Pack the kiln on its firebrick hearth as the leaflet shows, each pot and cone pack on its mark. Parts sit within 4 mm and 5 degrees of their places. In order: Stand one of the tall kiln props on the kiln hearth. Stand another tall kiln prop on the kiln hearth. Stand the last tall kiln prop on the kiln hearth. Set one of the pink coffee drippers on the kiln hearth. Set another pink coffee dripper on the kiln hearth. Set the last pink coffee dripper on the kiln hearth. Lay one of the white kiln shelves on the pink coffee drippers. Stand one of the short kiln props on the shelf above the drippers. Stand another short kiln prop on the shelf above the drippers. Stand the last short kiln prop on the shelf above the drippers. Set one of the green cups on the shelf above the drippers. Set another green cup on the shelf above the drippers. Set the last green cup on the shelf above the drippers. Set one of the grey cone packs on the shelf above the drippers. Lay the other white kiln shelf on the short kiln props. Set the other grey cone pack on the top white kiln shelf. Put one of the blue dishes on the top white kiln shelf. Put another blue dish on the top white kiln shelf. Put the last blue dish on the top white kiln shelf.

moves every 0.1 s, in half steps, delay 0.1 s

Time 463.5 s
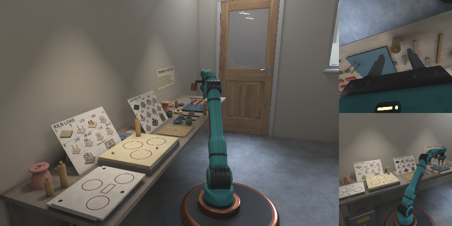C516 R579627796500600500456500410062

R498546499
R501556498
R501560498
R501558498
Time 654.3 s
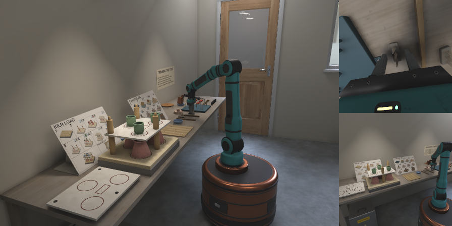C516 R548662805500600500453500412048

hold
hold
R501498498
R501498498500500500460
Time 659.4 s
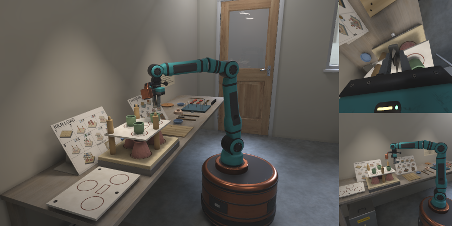C516 R473600630500600501582501442023

R451482370498478499500
R453490371500480500500
R459506372500484500500
R466520377499488502500
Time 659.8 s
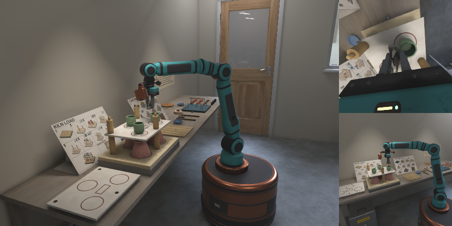C516 R465597608500600500589500454023

R474538392497492501500
R481550410497494501500
R489558438
R494556460
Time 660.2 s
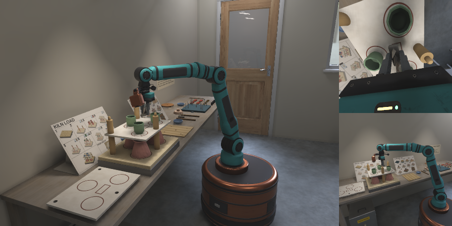C516 R459602589500600500591500460023

R498548481
R500536496
R502520501
hold
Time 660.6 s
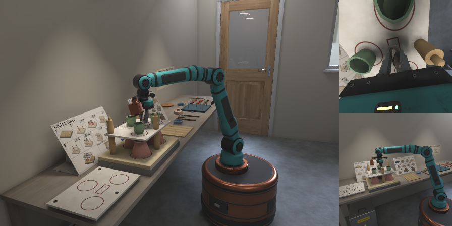C516 R458612583500600500592500460023

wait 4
R503496503
R502496505
hold
hold
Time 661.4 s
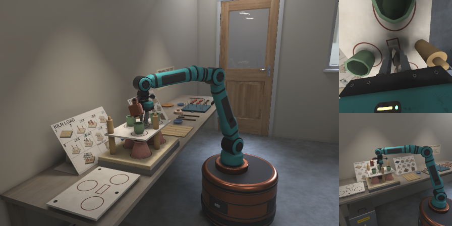C516 R458613583500600500592500460023

hold
R501504503
R501512503
R501518503
R501518503
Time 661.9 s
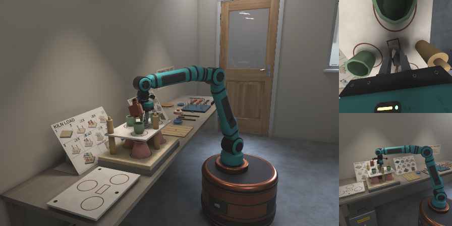C516 R458614584500600500592500460023

R502514501
R504510502
R504508502
R503506503
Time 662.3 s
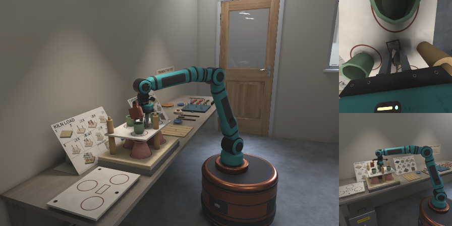C516 R458617584500600500592500460023

R501504503
R501500503500500500518
R502498501
hold
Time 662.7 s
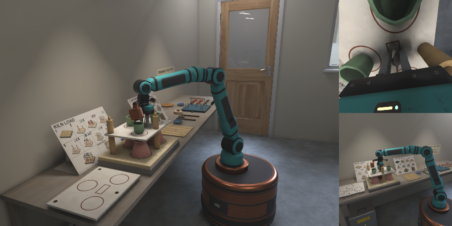C516 R458618584500600500592500460033

hold
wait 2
R501482503
R501464503
R501440503
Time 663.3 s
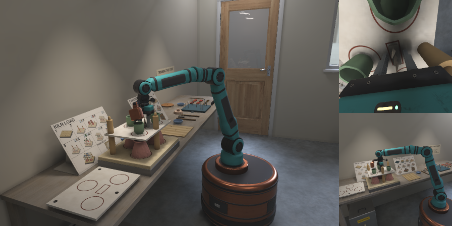C516 R458618584500600500592500460041

R504422502
R503410497
R503410488
R503424464501500503500
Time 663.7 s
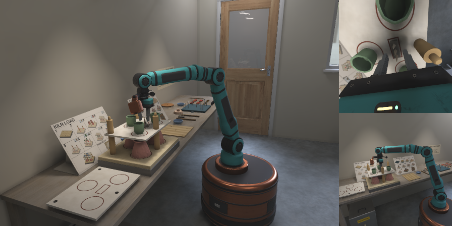C516 R458607584500600500592500460041

R505444436503498508500
R506470404504498515500
R507490382506496525481
R509506370508496535500
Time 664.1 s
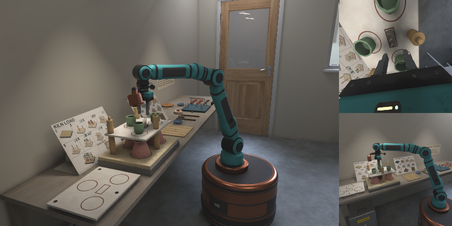C516 R458597575496600501592504461041

R508516365511494544500
R508528367512492551500
R506538371512492556500
R504552379514492557500
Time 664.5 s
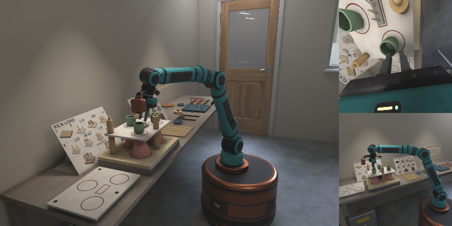C516 R459599552474596507590527465022

R503566383514492557500
R501576391516492558500
R500582394516492558500
R500584399517492558500
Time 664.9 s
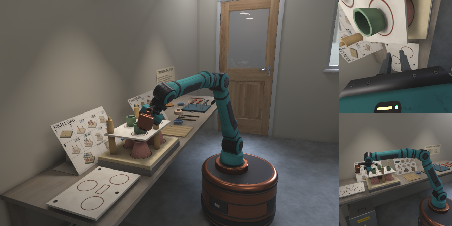C516 R460609532444582513577557472022

R498586398518494557500
R501584397518494557500
R501584397518494557500
R501586402518494557500
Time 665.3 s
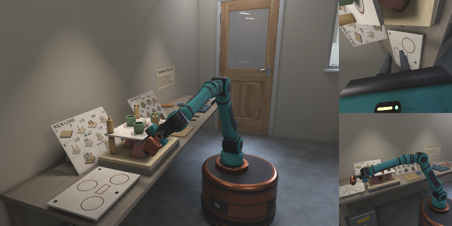C516 R459624514421558518555581481022

R499588405519496555500
R501592410517498549500
R499596416514498542500
R495592428510498531500
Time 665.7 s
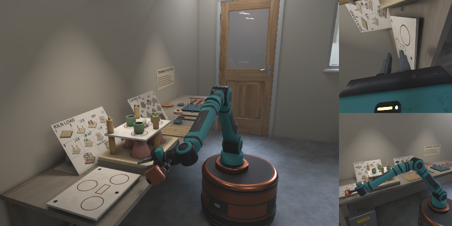C516 R459639498406529520528596492022

R484584442508500521500
R472568461505500513500
R462548478
R459526493
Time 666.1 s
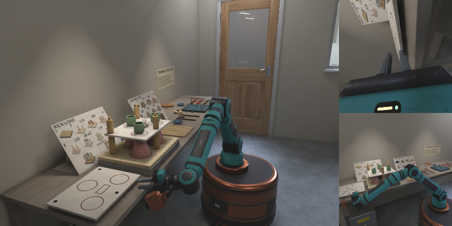C516 R457655487403514521513599497022

R464508501
R478500505
hold
hold
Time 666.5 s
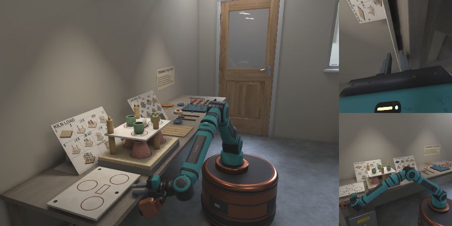C516 R450658486403512521512599497022

hold
hold
R489502504
R477506507
R460506510
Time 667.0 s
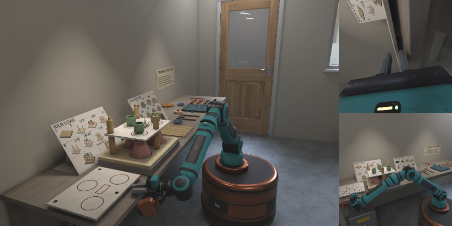C516 R450658486403512521512599498022

R453500512
R455496512
R462496511
hold
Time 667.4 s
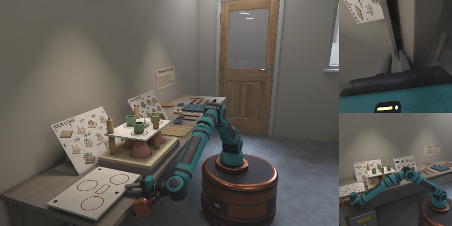C516 R443659487403513521512599497022

R492496503
hold
R502496501499500502478
hold
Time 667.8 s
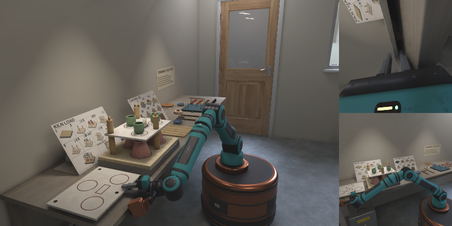C516 R440660488403512521512599498022

hold
R501492503
hold
hold
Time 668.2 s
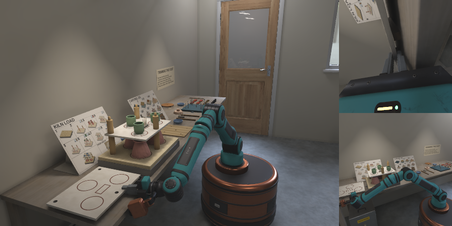C516 R440660488403511521511599497012

hold
hold
R512496499
R525496494501500498500
R544496485502500501500
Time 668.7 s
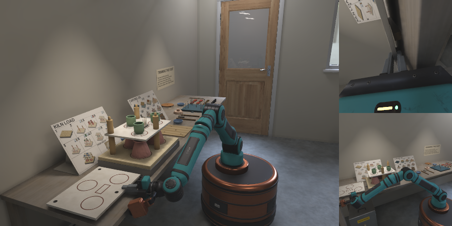C516 R440660488403510521510599497011

R564496476503500503500
R576496469504498506500
R581498467504496506500
R582496465504496506500
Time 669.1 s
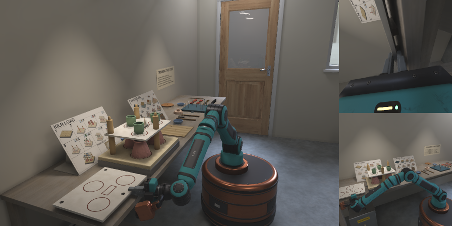C516 R449660484403506522506600498011

R578494468502498505500
R570496470502498505500
R562496475502498505500
R548496482
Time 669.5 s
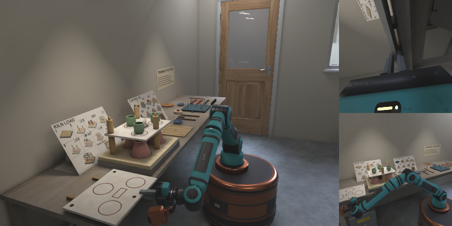C516 R462660479402501522501600500010

R536496488
R521496492
R512496497500498500510
hold
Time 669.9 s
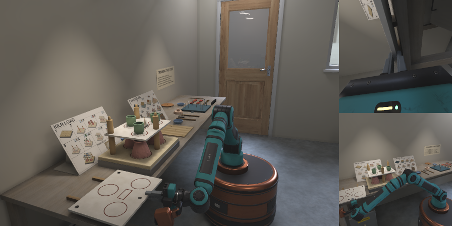C516 R467660477402500522500600500010

hold
hold
R497498503
R487498505
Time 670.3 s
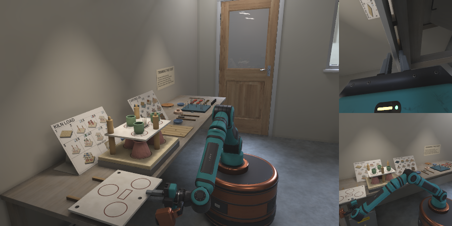C516 R468660476402500521500600500020

R473496507
R455496512
R440494517
R435494517
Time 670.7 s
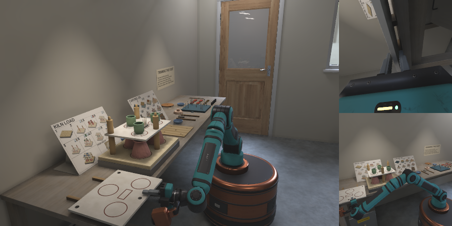C516 R462660477402500521500600500020

R439494514
R450496513
R465496510
R480498506
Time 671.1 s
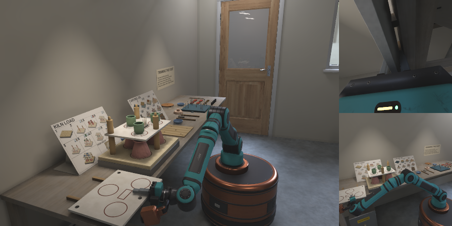C516 R452660480402501521501600500020

hold
hold
R497498503499500502480
hold
hold
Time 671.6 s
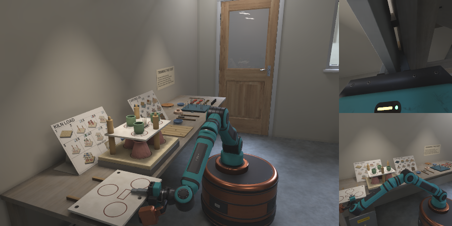C516 R451660480402500521500600500018

hold
hold
hold
R498484504
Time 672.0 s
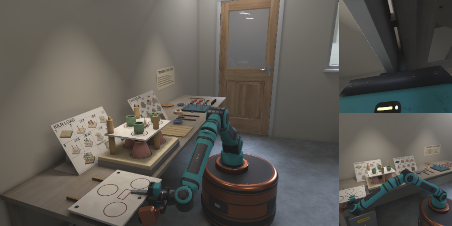C516 R451660480402500521500600500010

R498472504
R498450504500500500500
R499428506
R502408510
R500394515
